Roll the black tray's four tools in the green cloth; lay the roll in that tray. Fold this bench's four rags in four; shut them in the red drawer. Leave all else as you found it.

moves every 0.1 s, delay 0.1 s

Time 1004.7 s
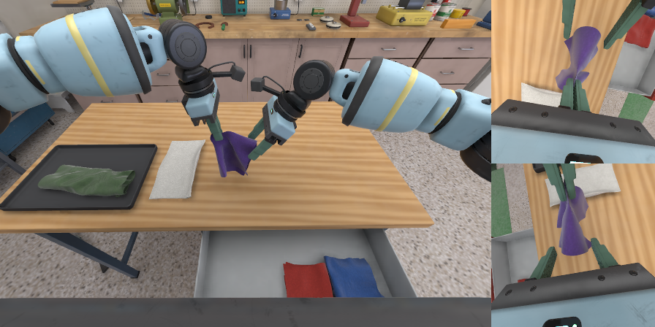C548 R502589340445584500500500600066e597545296 L484581344520598500500500400003e412528298 E500549

R496502500
hold
hold
hold
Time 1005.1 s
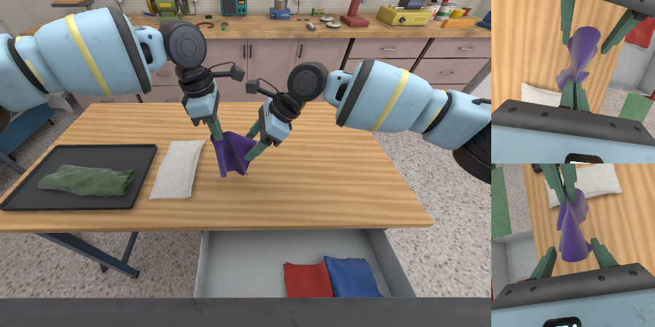C548 R501589340445584500500500600066e596545297 L484581344520598500500500400003e411528298 E500549

R500500500500501500484
hold
R500500500500500500500
hold
R500500500500500500488
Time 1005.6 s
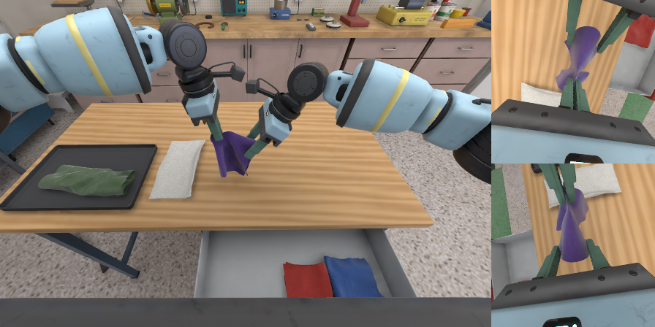C548 R501589340445584500500500600050e596545297 L484581344520598500500500400003e412528298 E500549

hold
hold
hold
R500500500500500500490
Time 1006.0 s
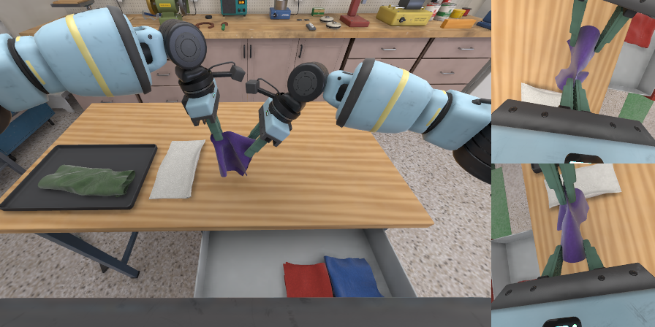C548 R501589340445584500501500600038e596545297 L484581344520598500500500400003e412528298 E500549

hold
hold
hold
R500500500500500500490
